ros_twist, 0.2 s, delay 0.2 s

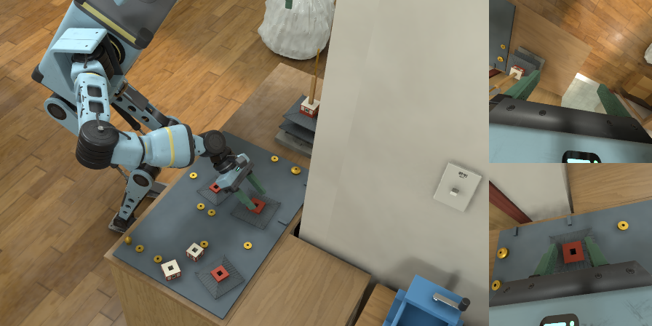R 619 -403 823, 71 -16 -69, -22 -98 0, 52. L 566 162 1130, 0 0 -100, 0 100 0, 110. Base. Camera 854 -1401 2143, -17 64 -75, 96 29 2

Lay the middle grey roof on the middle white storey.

right_twist: {linear: {x: 0.001, y: 0.001, z: -0.035}, angular: {x: 0.00, y: 0.00, z: 0.00}}
right_gripper: {position: 0.052}
left_twist: {linear: {x: 0.000, y: 0.000, z: 0.000}, angular: {x: 0.00, y: 0.00, z: 0.00}}
left_gripper: {position: 0.110}
cmd_vel: {linear: {x: 0.000, y: 0.000}, angular: {z: 0.00}}
